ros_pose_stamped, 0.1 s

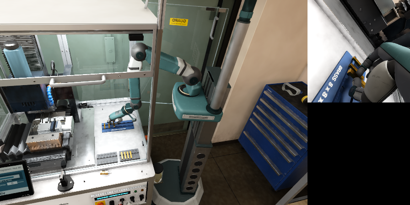R 540 43 986, 24 -11 -96, 95 25 20, 0, tips 17 35 106, 19 54 108, 6 44 67. Base. Camera 323 1013 1958, -4 -79 -62, -100 0 7
pose: {position: {x: 0.5399, y: 0.0434, z: 0.9863}, orientation: {x: 0.613, y: 0.779, z: 0.029, w: 0.129}}
gripper: {position: 0.0000}
thumb: {thumb_x: 0.0173, thumb_y: 0.0348, thumb_z: 0.1063}
index: {index_x: 0.0188, index_y: 0.0537, index_z: 0.1078}
middle: {middle_x: 0.0064, middle_y: 0.0438, middle_z: 0.0666}
base: {forward: 0.0000, left: 0.0000, turn_left: 0.000}

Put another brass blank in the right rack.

pose: {position: {x: 0.5133, y: 0.0829, z: 1.0041}, orientation: {x: 0.619, y: 0.777, z: 0.061, w: 0.097}}
gripper: {position: 0.0005}
thumb: {thumb_x: 0.0187, thumb_y: 0.0407, thumb_z: 0.1032}
index: {index_x: 0.0199, index_y: 0.0474, index_z: 0.1040}
middle: {middle_x: 0.0064, middle_y: 0.0438, middle_z: 0.0640}
